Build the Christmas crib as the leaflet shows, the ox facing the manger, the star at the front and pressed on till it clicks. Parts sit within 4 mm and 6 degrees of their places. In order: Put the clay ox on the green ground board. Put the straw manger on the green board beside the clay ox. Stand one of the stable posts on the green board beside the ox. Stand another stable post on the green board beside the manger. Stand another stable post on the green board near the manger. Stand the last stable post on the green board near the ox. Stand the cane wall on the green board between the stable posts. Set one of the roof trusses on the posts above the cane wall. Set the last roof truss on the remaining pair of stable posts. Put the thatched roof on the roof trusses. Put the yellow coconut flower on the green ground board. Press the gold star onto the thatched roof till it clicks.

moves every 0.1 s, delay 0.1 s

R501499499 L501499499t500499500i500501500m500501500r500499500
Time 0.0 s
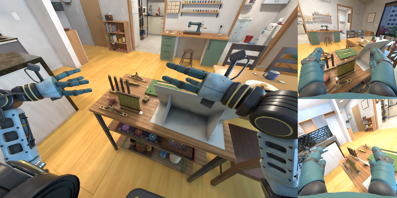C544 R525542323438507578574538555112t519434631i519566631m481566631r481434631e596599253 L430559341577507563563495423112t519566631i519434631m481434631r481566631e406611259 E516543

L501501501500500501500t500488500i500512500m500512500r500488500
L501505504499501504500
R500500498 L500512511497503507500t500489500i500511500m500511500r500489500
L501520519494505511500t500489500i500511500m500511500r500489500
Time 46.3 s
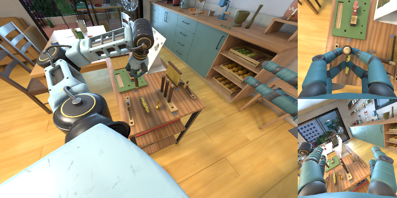C551 R572539295491507599592538506112t519434631i519566631m481566631r481434631e593597198 L482581363478591535585500553015t519515630i519484631m481492628r481505628e421550331 E549550

L473504549501485501500
L473507552501490500500
L473509554501494500500
L473511555
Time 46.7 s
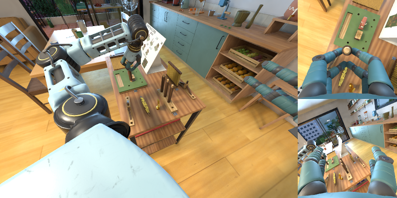C551 R572539295491507599592538505112t519434631i519566631m481566631r481434631e593597198 L471583383471591529572501569015t519515630i519484631m481492628r481505628e421550331 E549550

L473513555
L473514556
L473514556
L473514557
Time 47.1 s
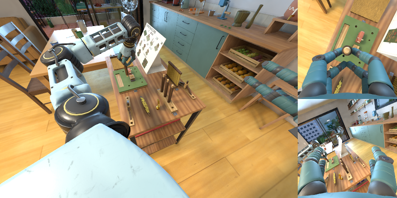C551 R572539294491507599592538505112t519434631i519566631m481566631r481434631e593597197 L463587400471592528571501571015t519515630i519484631m481492628r481505628e423551333 E549550

L474513556
L475514552
L478514546
L483513535
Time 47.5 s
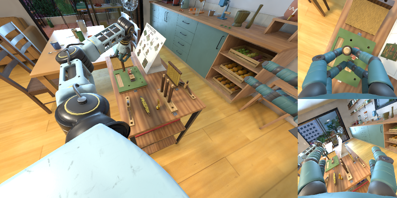C551 R572539294491507599592538505112t519434631i519566631m481566631r481434631e593597197 L453592420471592528571501571015t519515630i519484631m481492628r481505628e432553338 E549550

L489512523
L495509512
L499506504
L500503500
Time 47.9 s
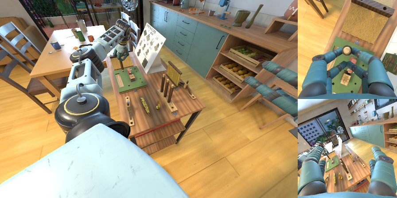C551 R572539294491507599592538505112t519434631i519566631m481566631r481434631e593597197 L448598430471591529571500570015t519515630i519484631m481492628r481505628e440555342 E549550

hold
hold
hold
hold
hold
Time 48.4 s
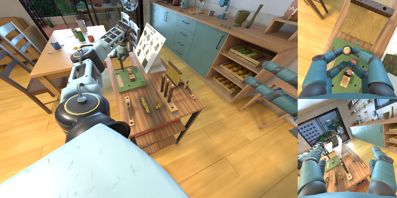C551 R572539294491507599592538505112t519434631i519566631m481566631r481434631e593597197 L448598431471591529571500570015t519515630i519484631m481492628r481505628e440555342 E549550

hold
L501498498
hold
hold
L500499498
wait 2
L500500498
L499502498501500501500
L499504498
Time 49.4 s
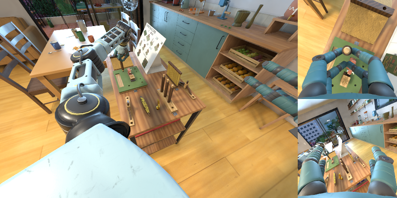C551 R572539294491507599592538505112t519434631i519566631m481566631r481434631e593597197 L448598431471591529571500570015t519515630i519484631m481492628r481505628e440555342 E549550

L499505498
L500505499
L500505499
L500506498
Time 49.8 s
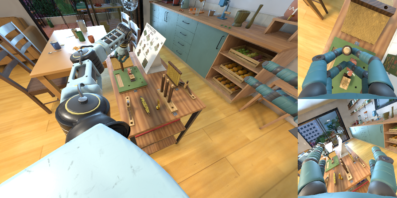C551 R572539294491507599592538505112t519434631i519566631m481566631r481434631e593597197 L448601431470591530571500570015t519515630i519484631m481492628r481505628e439555342 E549550

L500506498
L500506498
L500505498
L500504498
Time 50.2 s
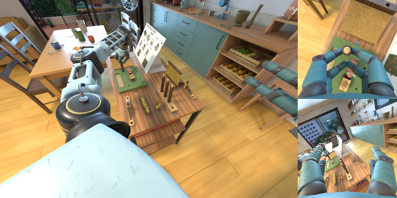C551 R572539294491507599592538505112t519434631i519566631m481566631r481434631e593597197 L448604431470591530571500570015t519515630i519484631m481492628r481505628e439556342 E549550

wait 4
Lt500496499i500508498m500503499r500497499
Lt499500500i500499500m500501500r500501500
Lt500502500i500498500m500498500r500502500
Lt500504500i500496500m500496500r500504500
